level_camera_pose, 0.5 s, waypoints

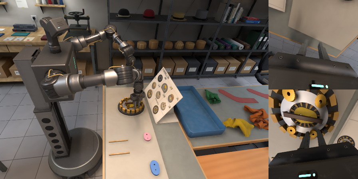R 77 829 871, 0 100 0, 83 0 56, 25. L 3 778 1169, 0 100 0, -93 0 -37, 35. Base. Camera 904, 4 61 79, 100 -7 0
R519707468500600500583500556025 L501694542500600500407500463035 B500500500

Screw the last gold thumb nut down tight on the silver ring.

R519707467500600500582500443016
